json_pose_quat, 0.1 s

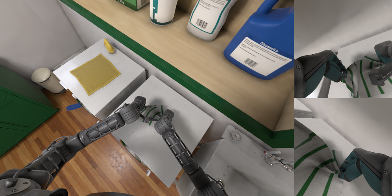R 445 -64 15, 0 1 -100, 94 -35 -1, 0, tips 15 35 125, 21 51 126, 5 50 125, -13 47 122. L 439 101 137, 0 -1 -100, -100 5 0, 0, tips 15 -41 124, 22 -49 125, 3 -50 125, -12 -47 122. Base. Head 14 66. Camera 218 14 818, 39 10 -91, 24 -97 0
{"right": {"position": [0.445, -0.064, 0.015], "rotation": [0.004, -0.821, -0.570, 0.000], "gripper": 0.000, "thumb": [0.015, 0.035, 0.125], "index": [0.021, 0.051, 0.126], "middle": [0.005, 0.050, 0.125], "ring": [-0.013, 0.047, 0.122]}, "left": {"position": [0.439, 0.101, 0.137], "rotation": [0.003, 0.690, -0.724, 0.004], "gripper": 0.000, "thumb": [0.015, -0.041, 0.124], "index": [0.022, -0.049, 0.125], "middle": [0.003, -0.050, 0.125], "ring": [-0.012, -0.047, 0.122]}, "base": [0.000, 0.000, 0.000], "head": [0.242, 1.154]}

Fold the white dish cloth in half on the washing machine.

{"right": {"position": [0.444, -0.065, 0.012], "rotation": [0.003, -0.821, -0.570, 0.001], "thumb": [0.017, 0.056, 0.117], "index": [0.020, 0.038, 0.121], "middle": [0.005, 0.045, 0.123]}, "left": {"position": [0.439, 0.097, 0.127], "rotation": [0.002, 0.690, -0.724, 0.005], "gripper": 0.001, "thumb": [0.017, -0.058, 0.117], "index": [0.020, -0.039, 0.120], "middle": [0.004, -0.045, 0.123], "ring": [-0.012, -0.048, 0.122]}}
